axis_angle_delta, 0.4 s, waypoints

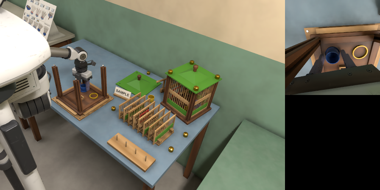R 678 318 46, 0 0 -100, 16 -99 0, 54. Base. Camera 13 -609 889, 63 46 -63, 63 -78 7

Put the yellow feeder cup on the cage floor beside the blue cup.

position: 0.6 -1.0 14.6; gripper: 6.2
base: 0.0 0.0 0.0
